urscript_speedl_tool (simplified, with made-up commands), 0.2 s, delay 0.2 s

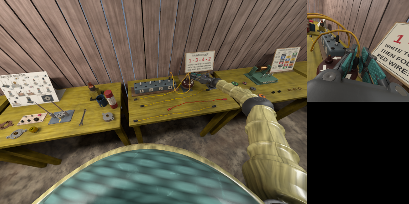R 387 611 859, -88 0 47, 47 -2 88, 16. Base. Camera 1549, 0 76 64, 100 0 0

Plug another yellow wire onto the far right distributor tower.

speedl(in_tool([0.000, 0.000, 0.000, 0.00, 0.00, 0.00]), a=5)
rq_move(255)
set_base([0.000, 0.000, 0.00])
